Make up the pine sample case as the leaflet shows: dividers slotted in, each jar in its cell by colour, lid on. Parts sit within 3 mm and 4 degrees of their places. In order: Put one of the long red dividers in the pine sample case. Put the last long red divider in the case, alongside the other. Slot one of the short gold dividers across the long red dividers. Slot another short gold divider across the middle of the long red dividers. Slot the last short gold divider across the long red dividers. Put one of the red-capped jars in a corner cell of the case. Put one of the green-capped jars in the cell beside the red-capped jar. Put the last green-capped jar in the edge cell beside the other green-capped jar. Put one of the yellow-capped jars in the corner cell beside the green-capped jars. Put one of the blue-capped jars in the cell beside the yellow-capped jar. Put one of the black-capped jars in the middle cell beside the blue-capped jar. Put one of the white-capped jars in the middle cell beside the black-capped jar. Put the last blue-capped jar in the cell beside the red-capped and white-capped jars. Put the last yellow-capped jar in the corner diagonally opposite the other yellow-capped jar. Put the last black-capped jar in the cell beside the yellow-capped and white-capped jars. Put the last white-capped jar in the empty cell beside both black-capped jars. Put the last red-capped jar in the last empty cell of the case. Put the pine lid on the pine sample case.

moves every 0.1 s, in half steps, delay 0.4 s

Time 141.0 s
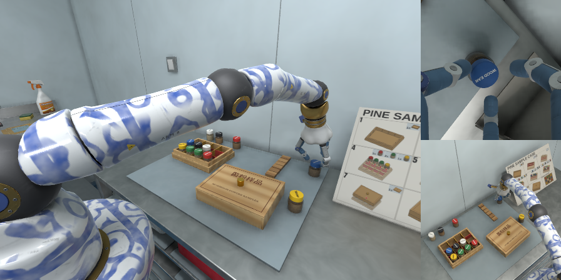C524 R592589406530594519586483452049t500467646i528516646m472516646e508516348

R500502500
hold
R500500500
Rt500502500i498499500m502499500
Rt500504500i496498500m504498500
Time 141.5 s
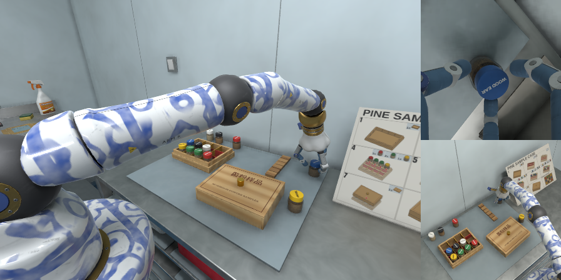C524 R592594407530594519586482452049t500467646i528516646m472516646e508518348

hold
Rt500504500i496498500m504498500
Rt500504500i496498500m504498500
Rt500504500i496498500m504498500
Rt500504500i496498500m499500500
Rt500501500i499499500m502499500
Rt500504498i494496497m507496497
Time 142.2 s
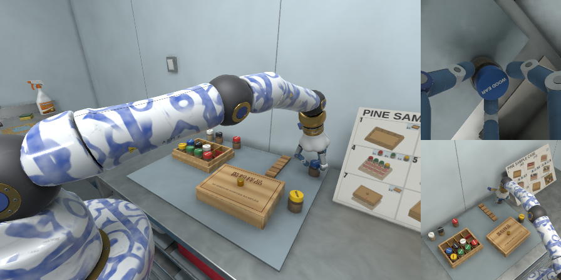C524 R592594407530594519586482452038t500473646i523513646m476514646e508518348

Rt500506498i492495496m510494496
R498500500
R489498494t500506498i492496497
R478496486
R468498478
R461498472m507495497
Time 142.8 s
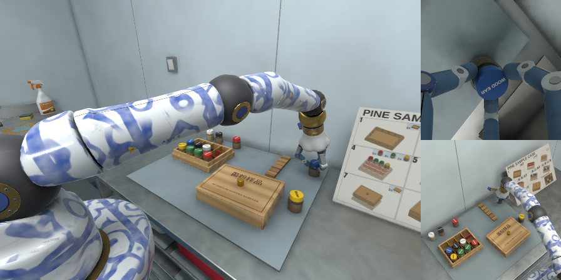C524 R591594407530594519586482452033t500475646i521512646m479513646e508518348

R459498472500498500500
R459500472
R459500470
R459500470t500507498i492496498m508494497e490458480
R466502477e491470482
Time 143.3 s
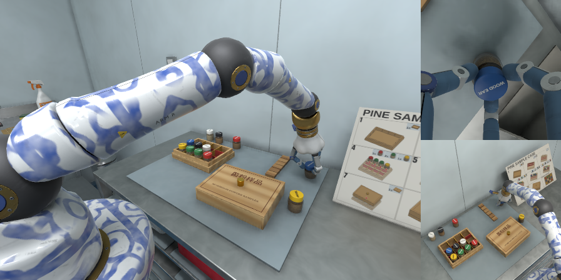C524 R583594401530593520586482452032t500476646i520511645m479513646e506500342

R475506483i492496497
Rt500507497i491495496m509493496
R494504497t500508496i490495495m510492495
Rt500508497
hold
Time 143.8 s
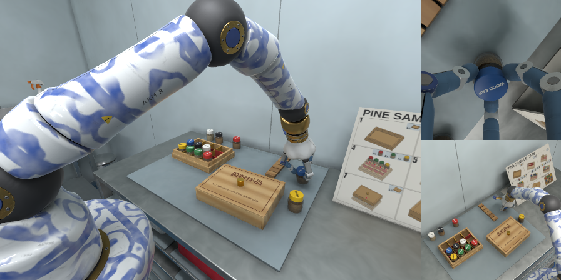C524 R573594394530593520586482453031t500476646i520511646m479513646e503489337

R500500500t500508497i489494496m511491495
R500486500498500502500
R498466502t500509496m512491494
R495440505498496502500
R486428510493492505500
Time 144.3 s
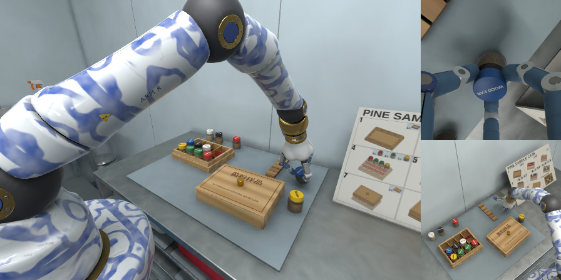C524 R573594393530593520586482453031t500476646i519511645m479512646e502489336

R463430523491488506500
R437442543488486508500
R420462554486484508500
R413482559486482510500
R411494560486482510500e479500535
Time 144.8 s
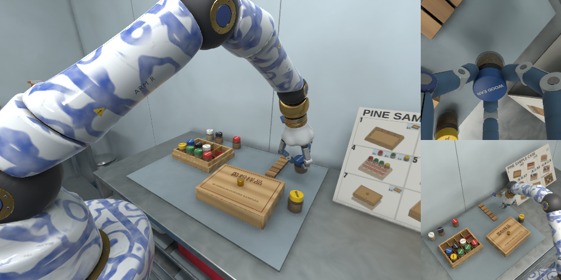C524 R569579396526595517589483458031t500476646i519511645m479512646e498482336

R411498560488482510500
R411500560488482510500
R411500560488482510500
R411500560490482510500
R413498561490482512500
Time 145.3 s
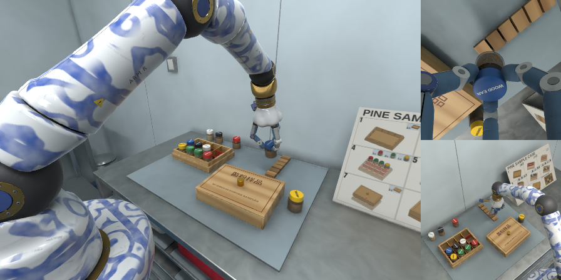C524 R546574411517598509596486475031t500476646i519511645m479512646e490479345

R413498559490482512500
R412500559490482510500
R416500557492482511500
R423504551494484511500e484536544
R446512537494488509500e492536531
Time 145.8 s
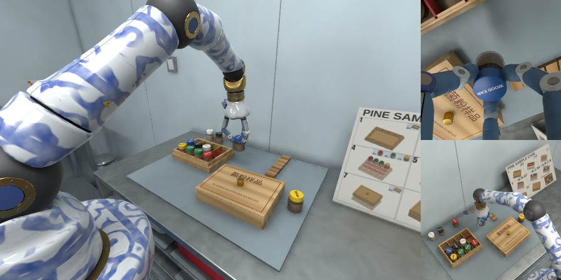C524 R521574428506600500600494494031t500476646i519511645m479512646e484484357

R470520521497492506500
R488514508
hold
hold
hold
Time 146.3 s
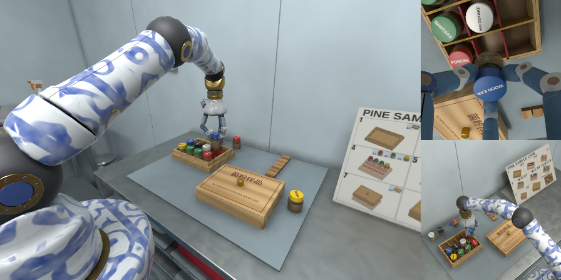C524 R504577439498600494600502507031t500476646i519511646m479512646e480493367

R500514500502500502500
R500530500504500501500
R500540500
R500542500
R500542500
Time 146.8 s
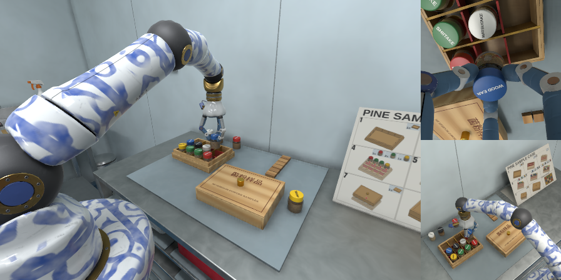C524 R503578439498600495600503507031t500476646i519511645m479512646e480493367

R502540500
R500532500
R500522500
R500510500
R500502500
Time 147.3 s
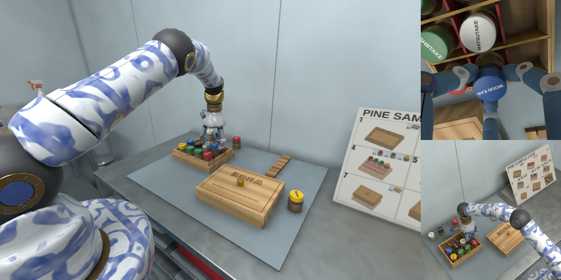C524 R503590439498600496600502507031t500476646i519511646m479512646e481497369

hold
Ri491494496m513493494
Rt500507497i493496497m510494496
Rt500502499i497498499m503498499
Rt500499500i500501500m499500500
Rt500499500i501501500m499501500
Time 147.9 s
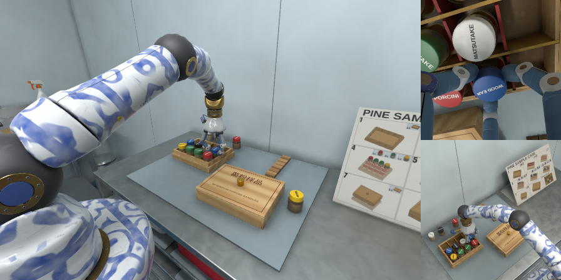C524 R503593439498600496600502507030t500476646i519511645m479512646e482499369

R500502500t500499500i502501500m498501500
Rt500498500i503502500m498501500
Rt500494500i507504500m495503500
Rt500493500i509506501m493505500
Rt500492501i511506502m492506501
Ri510506502
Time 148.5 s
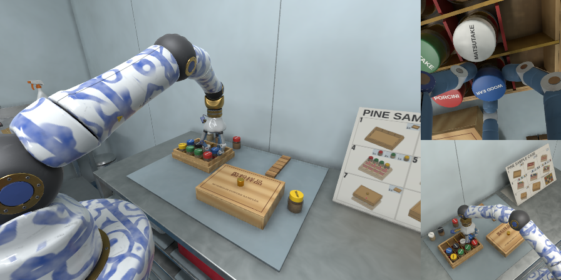C524 R503593439498600496600502507033t500474646i519511645m478512646e482499369

R500500500t500499501i510505503
R500486500t500501501m500500501
R501468496i499499501
R509452483t500501500i496498500m502499501
R522450468i495498499m502499500
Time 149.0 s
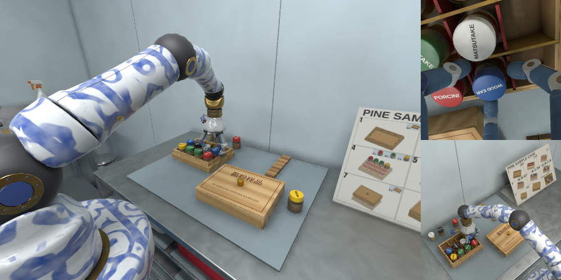C524 R503593439498600496600502507052t500466646i529517646m471517646e482499369

R541466445
R555486427500500500500
R560496418e534466439
R559500415500502500500
R561500416
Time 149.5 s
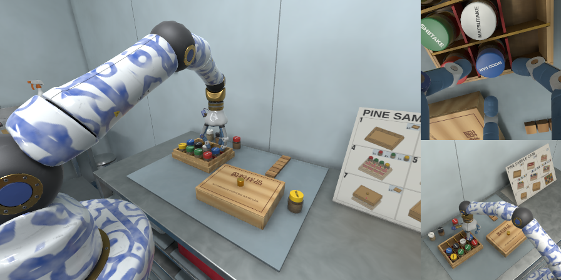C524 R507583434498600497600502507050t500467647i529517647m471517647e483490363

R561500416500500498500
R561500416
R559500415
R561500416500502500500
R561500416e523494445
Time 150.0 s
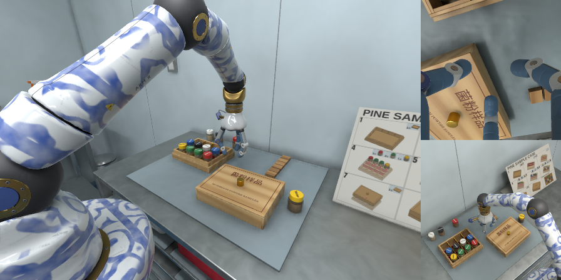C524 R523582412498600498600502506050t500467647i528517647m472517647e491481347

R559500415
R561500416500500500500
R560500418500500498500
R558500417
R556504421
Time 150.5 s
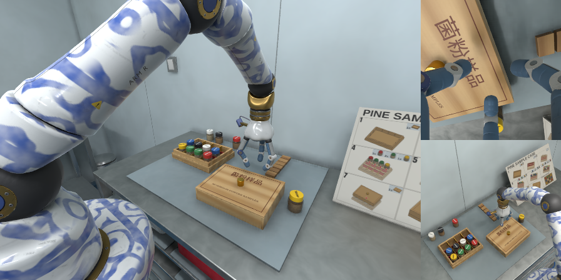C524 R539582389499600499600501506049t500467647i528517647m472517647e496478333

R550510430500502500500
R533518455
R516522479500500498500
R505516493
hold
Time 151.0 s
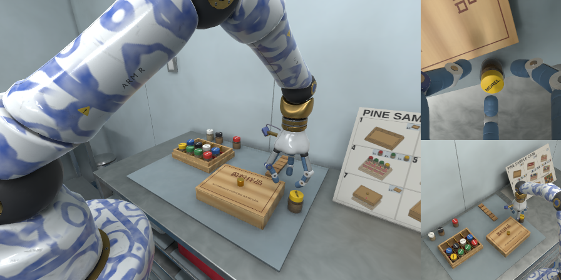C524 R555583367500600499600500505049t500467647i528517647m472517647e501479321

hold
hold
R494508509
R491516517e506510503
R493524513e510514502
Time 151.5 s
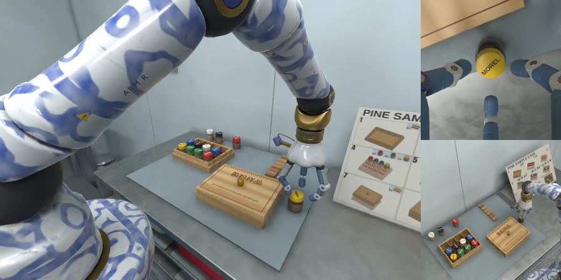C524 R559587362500600500600500505049t500467647i528517647m472517647e502481320

R497526504e510512502
R500518500e506508503
Re500502500
R500498500502500500500
hold
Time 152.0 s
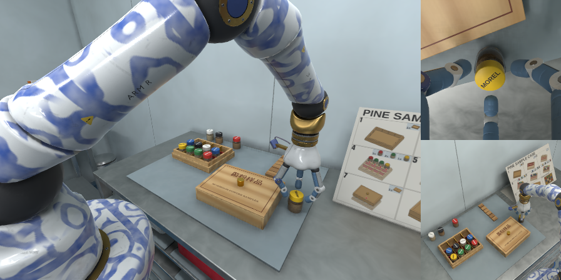C524 R557592364500600500600500505049t500467647i528517647m472517647e504483321

hold
R500500500t500504500i498498500m503498500
Rt500506500i496497500m505497500
Rt500506500
Rt500506500i496498500m505497500
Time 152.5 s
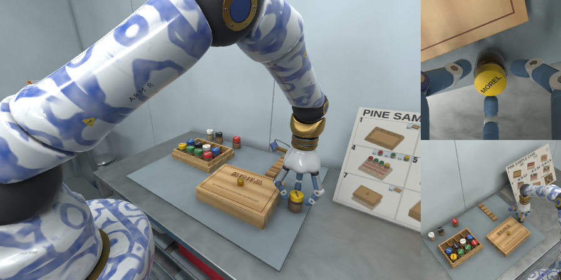C524 R557592364500600500600500505049t500467647i528517647m472517647e504484321

Rt500506500i496498500m505497500
Rt500506500i496498500m505497500
Rt500501500i496497500m502498500
Ri496497500m500499499
Rt500505498i497498499m505497498
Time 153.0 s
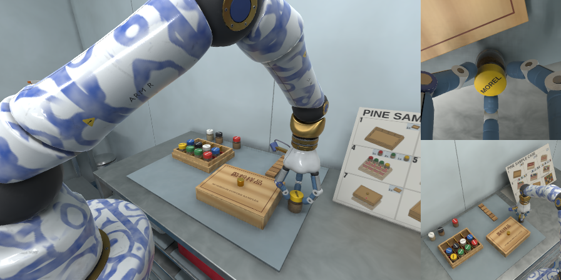C524 R557592364500600500600500505035t500476647i523514647m478513647e504484321

Rt500510497i493496497m510494496
Rt500512496i491496496m512493495
Rt500510496i491495496
R500496500
R500482500m511492495
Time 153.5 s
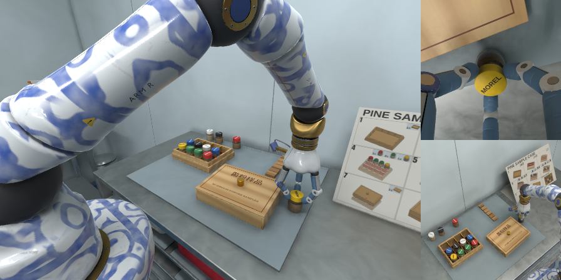C524 R557592364500600500600500505031t500477647i521512647m479512647e504484321

R498462502
R495440507
R488426518i490494495m512492495
R473434544t500511496i489493495m513491494
R460450572t500512495i488492494m515490493
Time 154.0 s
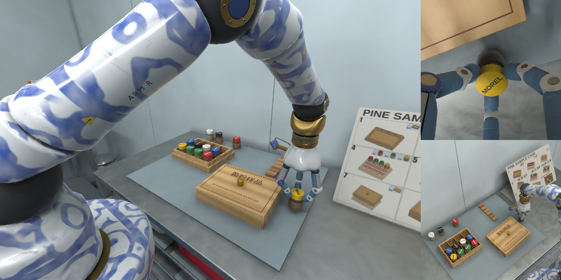C524 R557588365500600500600500505030t500478647i520512647m480513647e503482321

R453472589498500502500i487492494
R450490592
R450498592
R448500592500498500500
R448498594e490518551
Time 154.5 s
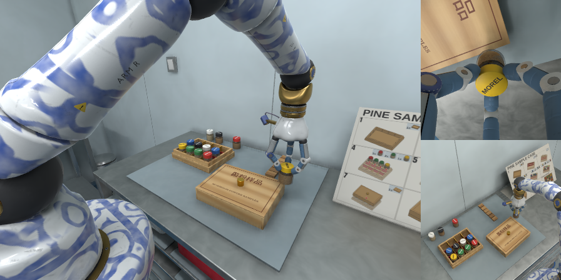C524 R549573379500600500600500505030t500478647i520512646m480512647e496476327

R450498594e490522551
R450500592e488526555
R450498594
R450498592
R450500592
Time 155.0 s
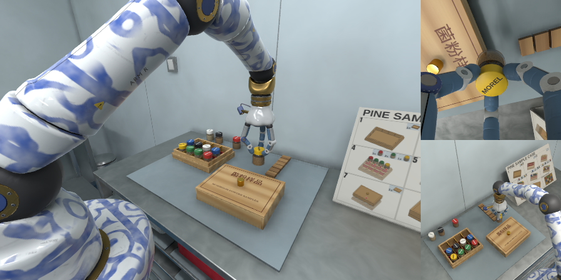C524 R535573404500600499600500506030t500478647i520512646m480512647e493480342

R450500592
R450498592
R451498588
R456500579502498500500
R469508557
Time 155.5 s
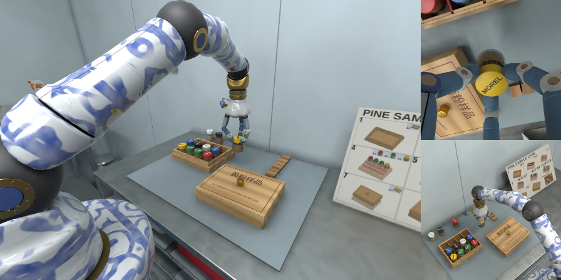C524 R522573430500600498600500506030t500478647i520512646m480512647e487490360

R481514533500500500500
R493510515
hold
hold
hold
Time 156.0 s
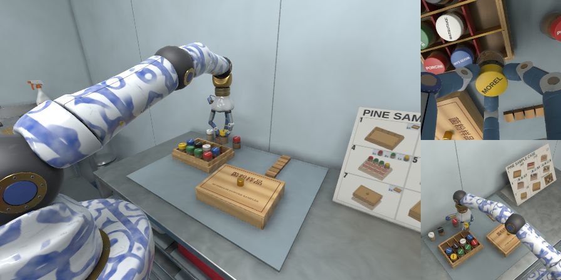C524 R512575448500600498600500507030t500478647i520512646m480512647e479507375

R500514500504500499500
R498528498506498499500
R498536498i486493493m514489493
R500542502
R500544502502500500500
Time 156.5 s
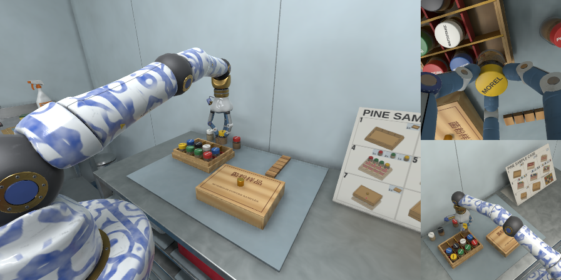C524 R511577449500600499600500507030t500478647i520512646m480512647e479506375

R500542500
R502532498
R500522500i488492494m515490493
R500512498
hold
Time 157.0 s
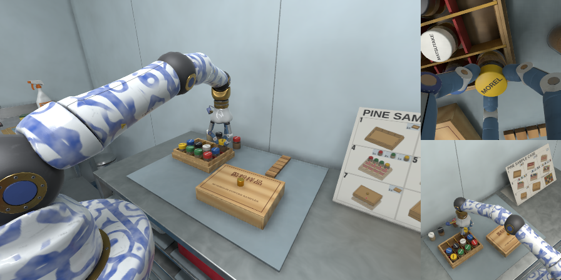C524 R511588449500600501600500508030t500478647i519512646m479512647e481508374

hold
R500500500
Rt500509496i491494496m511493495
Rt500503499i497498499m504497499
Rt500499500i501500500m499500500
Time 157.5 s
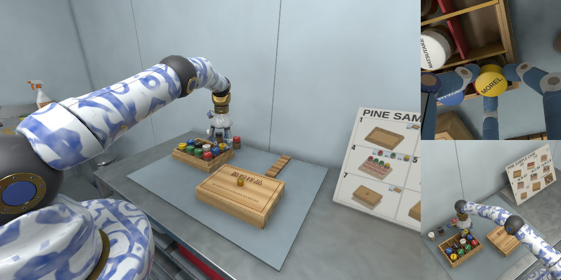C524 R511591449500600502600500508030t500478647i519512646m479512647e481509374

Rt500499500i501501500m499501500
Rt500498500i501501500m498501500
Rt500498500i501501500m498501500
Rt500494500i505503500m495502500
R500500500t500492500i509505500m494503500
Rt500494499i507504500m496503499
Ri503501500
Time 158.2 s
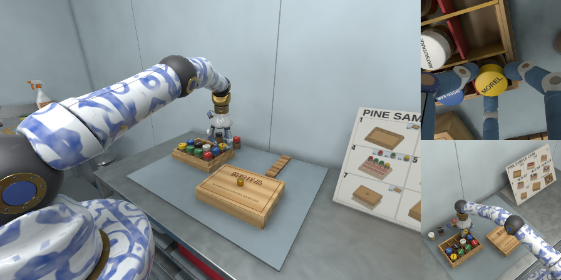C524 R511591449500600502600500508035t500475647i522513646m477513647e481509374

hold
Ri499499500
R500496500
R500482500
R502466498500496498500
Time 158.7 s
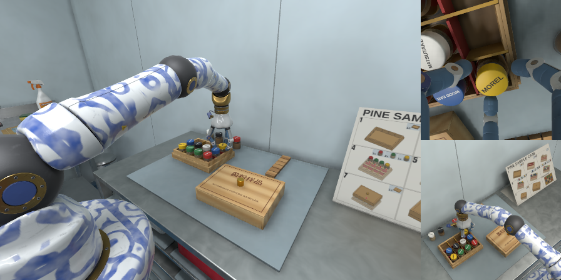C524 R511591449500600502600500508049t500468646i529517647m472516646e481509374

R516458499505486495500
R533460498508476491500
R549472499508470489500
R561486501509466487500
R567494503509466487500
R567498501509466485500e528512483
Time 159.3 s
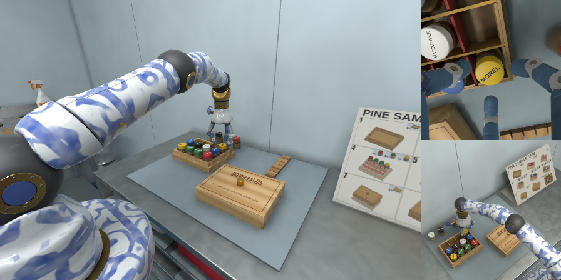C524 R514584449502600504599497515049t500468646i528516646m472516646e482504372

R567500501509468483500
R567498501509468483500
R567500503507468483500
R567500503505468483500
R565500502505470483500
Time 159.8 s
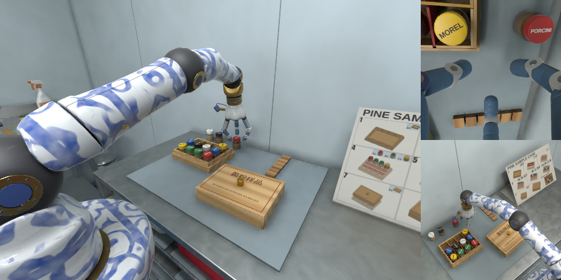C524 R531581449511598514588483544049t500468646i528516646m472517646e488506368

R561500501505472483500
R545502500505478485500
R526504501502486490500
R514502501
R504500501500500498500
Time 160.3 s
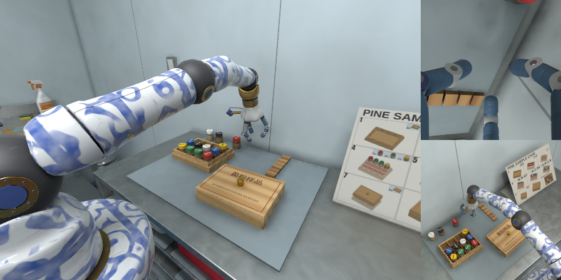C524 R549581450520595525568468567049t500468646i528516646m472517646e492514367

hold
hold
hold
B500504500
B500513500
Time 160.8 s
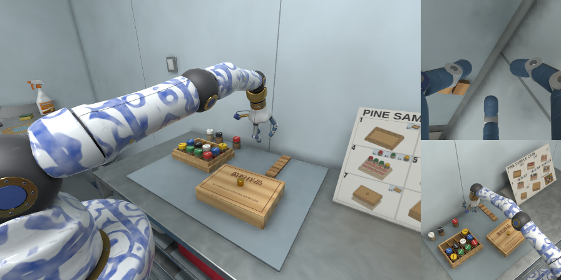C524 R554582450523593528559464572049t500468646i528516646m472517646e493515366

B500523500
B499531500
R500500500 B499538500
B500544500
B500549500
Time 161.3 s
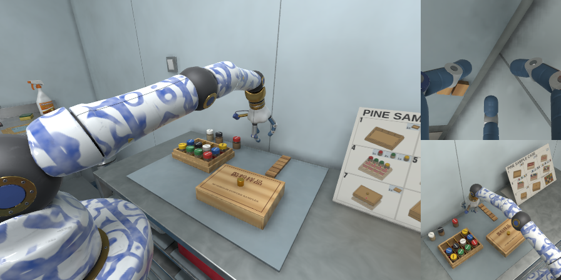C524 R552582453523593528559463572049t500468646i528516646m472517646e489515370

B499552499
B499552499
B499550500
B499548500
B499543500
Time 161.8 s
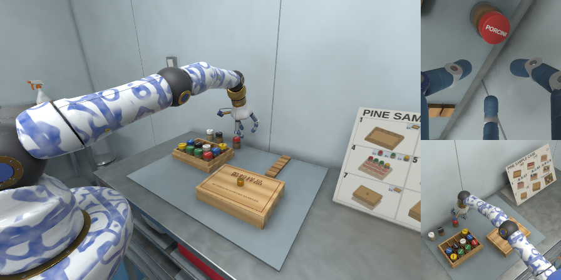C524 R534582468523593528559464572049t500468646i528516646m472517646e470515385

B500536500
B500528500
B500520500
B500511500
hold
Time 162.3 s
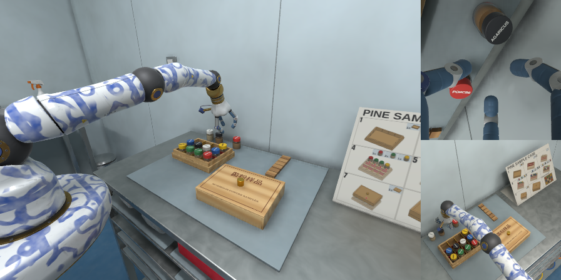C524 R514582484523593528559463572049t500468646i528516646m472517646e451515401

hold
hold
hold
hold
R500502500
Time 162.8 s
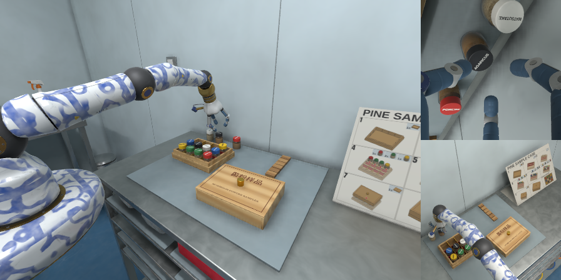C524 R509582488523593528560463572049t500468646i528516646m472517646e447515404

R496514497498500502500
R494530497
R496540497
R500540498
R500534500
